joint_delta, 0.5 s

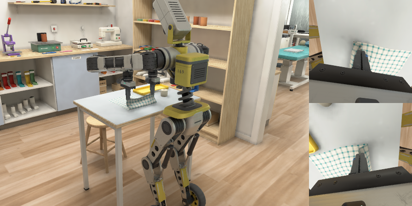R joints 94 26 -115 116 -97 68 2, 341 -69 76, -1 0 -100, -100 1 1, 2. L joints 82 44 -102 121 -103 79 -12, 344 143 79, -1 0 -100, 100 -2 -1, 2. Torso joints 411. Base. Camera -1000 1110 651, 70 -63 -34, -66 -75 3

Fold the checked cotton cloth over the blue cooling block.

R454470487346511466385498 L459444497331491451398498 T499 B500500500
